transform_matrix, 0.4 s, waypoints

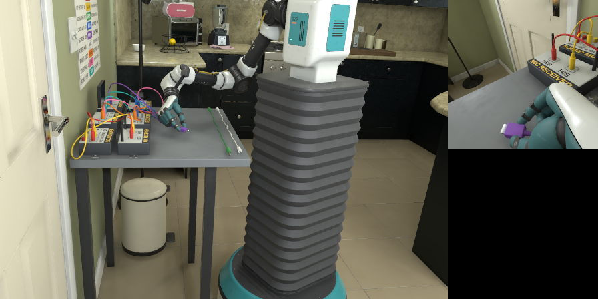R 416 -203 895, -22 69 -69, 95 30 -1, 8, tips 15 30 125, 15 60 126, 7 45 63, -10 43 56, -22 42 50. Base. Camera 1111 1053 1338, -55 -76 -34, -82 56 6
matrix: -0.201 0.955 -0.219 0.416 0.663 0.297 0.687 -0.203 0.721 -0.007 -0.693 0.895; gripper: 0.008; thumb: 0.015 0.030 0.125; index: 0.015 0.060 0.126; middle: 0.007 0.045 0.063; ring: -0.010 0.043 0.056; little: -0.022 0.042 0.050
base: 0.000 0.000 0.000

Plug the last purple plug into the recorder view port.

matrix: -0.150 0.971 -0.185 0.419 0.791 0.230 0.567 -0.250 0.593 -0.061 -0.803 0.961; gripper: 0.000; thumb: 0.017 0.053 0.117; index: 0.020 0.036 0.116; middle: 0.007 0.045 0.062; ring: -0.010 0.042 0.056; little: -0.021 0.041 0.051
base: 0.000 0.000 0.001
